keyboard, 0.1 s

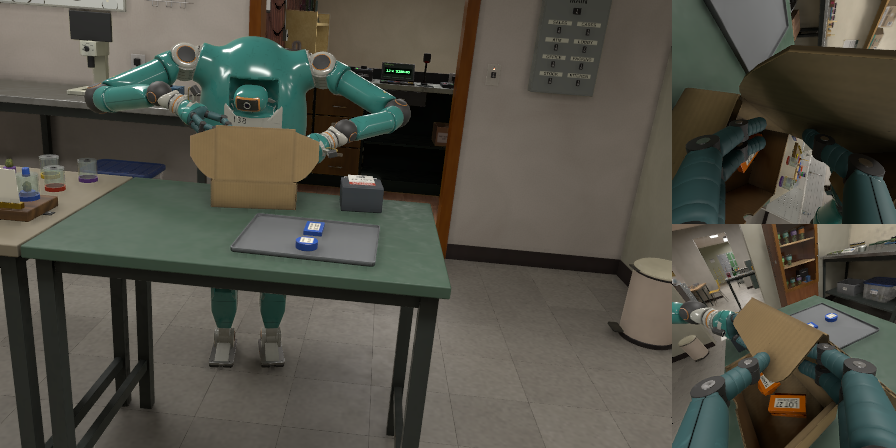R -290 307 1666, 87 33 -37, -44 16 -88, 30, tips 0 -24 146, 12 24 147, -12 23 147. L -114 389 1656, -70 34 -62, -25 -94 -23, 39, tips 0 29 145, 12 -27 146, -12 -28 146. Base. Camera 1334, 2 32 95, 100 -7 0

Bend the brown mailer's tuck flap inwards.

R> r5 w1 i5 e2 l2 x16 L> z10
